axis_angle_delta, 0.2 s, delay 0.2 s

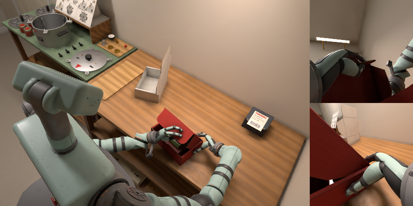R 525 -128 56, -46 61 -64, 79 61 1, 81, tips 13 -11 103, 19 87 105, 4 90 105. L 441 -86 154, 63 -78 -1, -3 -1 -100, 6, tips 17 -48 96, 23 -61 106, 3 -73 104. Base. Camera -45 -400 1005, 47 47 -75, 73 -68 4

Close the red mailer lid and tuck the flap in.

right position: -0.2 0.0 -0.1; rotation: 0.03 -0.11 0.99 0.5; thumb: 0.0 0.0 0.0; index: 0.0 -0.8 0.2; middle: 0.0 0.0 0.0
left position: -1.1 0.1 0.2; rotation: 0.43 0.55 -0.72 1.5; gripper: 1.1; thumb: 0.0 0.2 0.1; index: 0.0 -0.2 0.0; middle: 0.0 -0.4 0.1
base: 0.0 0.0 0.0
